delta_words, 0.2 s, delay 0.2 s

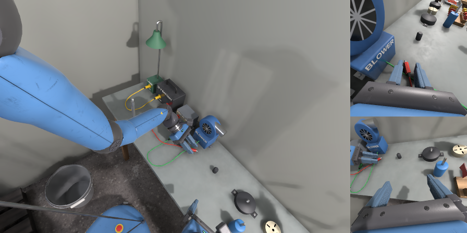R 194 624 94, 45 64 63, 78 6 -62, 94. L 182 712 388, 68 59 -44, -55 0 -84, 32. Camera 1554, 11 77 62, 99 -14 0

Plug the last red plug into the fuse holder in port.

R right 0 tipaway 0 L down 1 tipaway 0 close 32
